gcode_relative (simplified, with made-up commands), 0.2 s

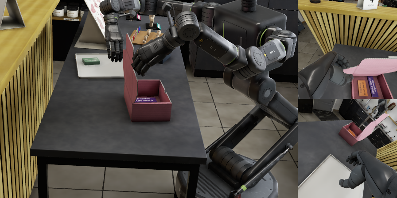R 535 -278 888, 0 1 -100, 26 97 1, 64, tips 15 7 124, 21 87 125, 4 87 125, -13 87 122, -27 89 109. L 688 184 1044, -21 -57 -80, -98 10 18, 26, tips 15 -26 124, 21 -67 125, 4 -68 125, -12 -68 122, -27 -71 110. Base. Camera 1488 1409 1614, -51 -75 -43, -84 53 7

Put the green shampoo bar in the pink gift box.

T1 G91 G1 X12.0 Y-45.5 Z-6.2 A0.1 B0.1 C0.8 S64.1
T2 G91 G1 X0.0 Y0.0 Z0.0 A0.0 B0.0 C0.0 S26.4
